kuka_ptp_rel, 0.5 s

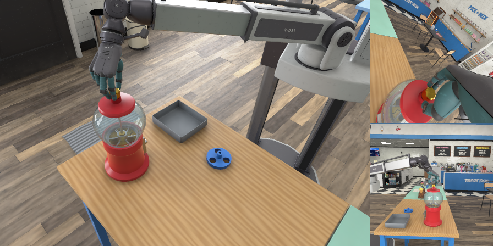R joints 46 99 283 33 -81 -62, 680 -492 350, 0 0 -100, 96 28 0, 36, tips 15 22 122, 24 73 123, 6 73 123, -8 29 74, -18 31 66. Torso joints 692. Base. Camera 1153 -5 835, -65 -34 -68, -49 87 3

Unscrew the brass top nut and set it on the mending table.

PTP_REL {A1 -6.74, A2 0.82, A3 -61.2, A4 -33.50, A5 17.07, A6 62.88}
GRIP(35.3)
SET_ring({ring_x 0.1, ring_y 0.6, ring_z 2.7})
SET_little({little_x -0.6, little_y 1.1, little_z 3.0})
